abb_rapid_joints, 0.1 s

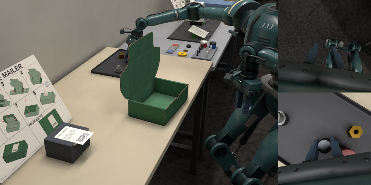R joints 73 72 -84 63 97 -56 -18, 530 -575 29, 40 4 -92, 10 -99 0, 29. L joints 86 73 -77 132 95 -98 58, 332 276 143, 1 0 -100, -1 -100 0, 34. Torso joints 336. Base. Camera 973 1184 752, -25 -85 -46, -96 28 -1
T_ROB_R: MoveAbsJ [72.8,71.9,-83.8,63.2,97.0,-56.0,-17.6], vmax, fine, tool0;
T_ROB_R: g_MoveTo 29.1;
T_ROB_L: MoveAbsJ [86.2,72.8,-76.8,131.7,94.7,-97.7,58.5], vmax, fine, tool0;
T_ROB_L: g_MoveTo 34.1;
Set_torso [335.6];
Set_base [0.0,0.0,0.0];

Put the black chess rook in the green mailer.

T_ROB_R: MoveAbsJ [76.9,73.1,-85.1,64.9,96.3,-58.8,-16.4], vmax, fine, tool0;
T_ROB_R: g_MoveTo 8.9;
T_ROB_L: MoveAbsJ [85.9,73.1,-77.0,131.8,94.4,-97.3,58.4], vmax, fine, tool0;
Set_torso [338.0];
Set_base [0.0,-0.1,0.0];
